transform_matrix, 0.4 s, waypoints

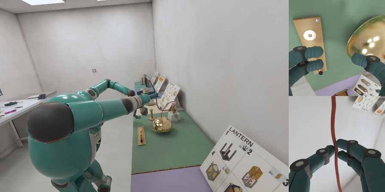R 521 -22 420, 64 76 -6, -76 62 -18, 1, tips 0 -11 147, 12 7 148, -12 8 148. L 436 309 116, 36 -34 -87, 93 0 38, 42, tips 0 32 134, 12 -28 130, -12 -28 131. Base. Camera 453 -738 643, 1 95 -30, 99 -5 -10
right matrix: 0.102 -0.760 0.642 0.521 -0.160 0.624 0.765 -0.022 -0.982 -0.181 -0.058 0.420; gripper: 0.001; thumb: 0.000 -0.011 0.147; index: 0.012 0.007 0.148; middle: -0.012 0.008 0.148
left matrix: 0.124 0.925 0.358 0.436 0.941 0.004 -0.338 0.309 -0.314 0.379 -0.870 0.116; gripper: 0.042; thumb: 0.000 0.032 0.134; index: 0.012 -0.028 0.130; middle: -0.012 -0.028 0.131
base: 0.000 0.000 0.000

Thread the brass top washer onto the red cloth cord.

right matrix: 0.129 -0.785 0.606 0.512 -0.273 0.560 0.782 -0.042 -0.953 -0.267 -0.142 0.341; gripper: 0.000; thumb: 0.000 -0.001 0.143; index: 0.012 0.001 0.145; middle: -0.012 0.002 0.145
left matrix: -0.127 0.960 0.250 0.425 0.968 0.176 -0.182 0.301 -0.218 0.219 -0.951 0.107; gripper: 0.043; thumb: 0.000 0.033 0.131; index: 0.012 -0.029 0.130
